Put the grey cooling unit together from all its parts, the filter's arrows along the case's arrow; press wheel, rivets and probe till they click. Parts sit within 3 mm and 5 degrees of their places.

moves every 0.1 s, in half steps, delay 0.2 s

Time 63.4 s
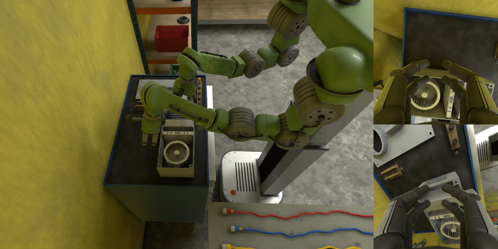C557 R492692408482598505593518468024t518480647i518520647m482520646r482480647e567662435 L457692364476597498496501600025t518521647i518479647m482479646r482521646e546660355

R523494554516440505500 L444512581502510492500
R524494556518440504500 L451512573503508494500
R524494556518440504500 L467510552503506496500
R523494554520440503500 L482508533
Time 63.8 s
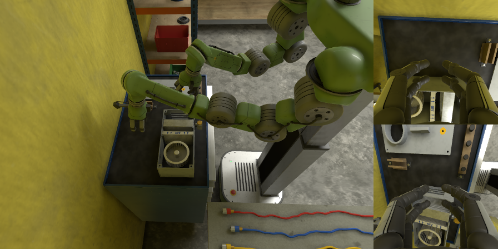C557 R496691419476597507597523512024t518480647i518520647m482520646r482480647e575665440 L445694381485599500503500600025t518521647i518479647m482479646r482521646e529651364

R523494554520442503500 L493506515
R524494553520442503500
R524494556522442502500
R522494556522442502500
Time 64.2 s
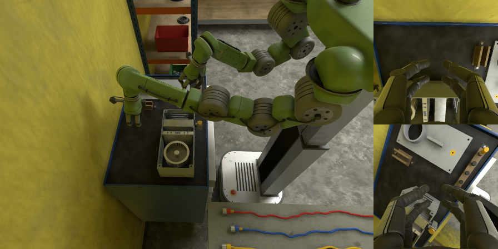C557 R501689430471595508582521553024t518480647i518520647m482520646r482480647e582669444 L441696387487599501505500600025t518521647i518479647m482479646r482521646e523647368

R521494555524442503500
R523496554524442503500
R523496554524446503500
R523496554522454502500
